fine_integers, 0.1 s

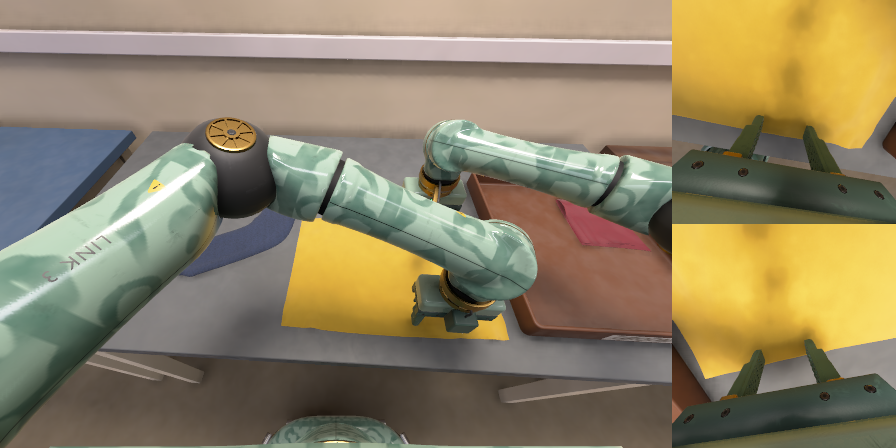R 531 -188 28, -1 0 -100, 8 100 0, 56. L 322 -174 29, 0 0 -100, -7 -100 0, 56. Base. Head 0 52. Camera 175 -1 487, 62 0 -79, 0 -100 0
53052,-18813,2832,-1213,-31326,50,5639,32162,-17435,2887,-31369,1082,59,5598,0,0,0,-3,9061

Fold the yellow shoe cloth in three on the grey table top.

52794,-18827,874,-1204,-31346,36,5639,32303,-17445,842,-31397,1077,5,5597,3,-3,1,18,9083
